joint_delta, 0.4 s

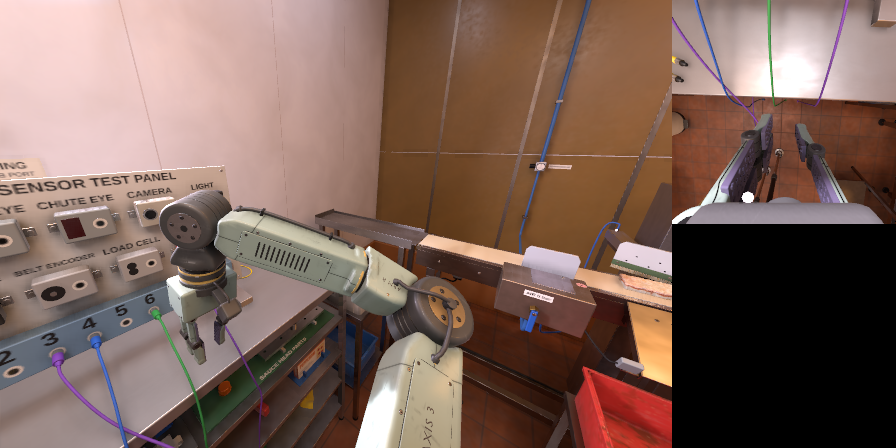R joints 56 105 -57 115 114 -102 36, 623 60 1016, 13 13 -98, 53 -85 -5, 29. Torso joints 583. Base. Head -22 19. Camera 242 -36 1354, 87 -36 -33, -38 -92 0

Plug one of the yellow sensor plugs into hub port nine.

R500499498499499500498500 B515494500
